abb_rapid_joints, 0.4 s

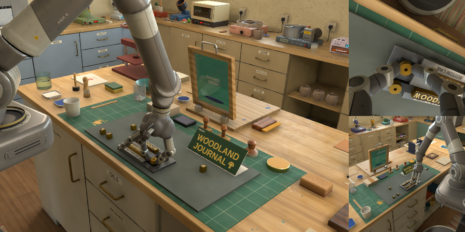R joints 39 41 15 117 -15 32 -131, 471 -171 51, -3 14 -99, -19 97 15, 17, tips 0 -23 176, 30 115 165, 0 18 178, -30 116 164. Torso joints 877. Base. Camera -332 -832 693, 74 53 -42, 59 -81 2
MoveAbsJ [39.2,41.3,14.5,117.0,-14.8,32.5,-131.0], vmax, fine, tool0;
g_MoveTo 17.4;
Set_thumb [0.0,-23.1,175.8];
Set_index [30.3,115.0,164.9];
Set_middle [0.0,17.6,178.0];
Set_ring [-30.3,115.7,164.2];
Set_torso [877.1];
Set_base [0.0,0.0,0.0];

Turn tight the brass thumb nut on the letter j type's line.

MoveAbsJ [33.5,37.9,6.7,123.4,8.3,19.9,-92.5], vmax, fine, tool0;
g_MoveTo 2.6;
Set_thumb [0.0,-8.1,170.3];
Set_index [30.3,103.9,172.3];
Set_middle [0.0,-2.7,169.4];
Set_ring [-30.3,102.8,172.8];
